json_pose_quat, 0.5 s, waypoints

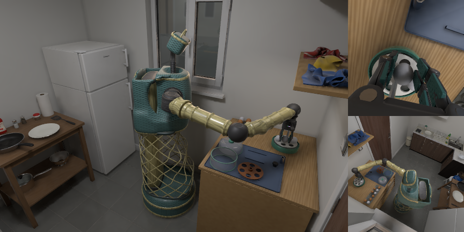R 899 -202 114, 2 0 -100, -94 35 -2, 44. Base. Camera 320 -1563 956, -15 87 -47, 99 17 0
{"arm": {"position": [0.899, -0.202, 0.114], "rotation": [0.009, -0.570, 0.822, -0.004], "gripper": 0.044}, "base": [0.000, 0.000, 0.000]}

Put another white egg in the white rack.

{"arm": {"position": [0.899, -0.202, 0.080], "rotation": [0.010, -0.570, 0.822, -0.004], "gripper": 0.054}}
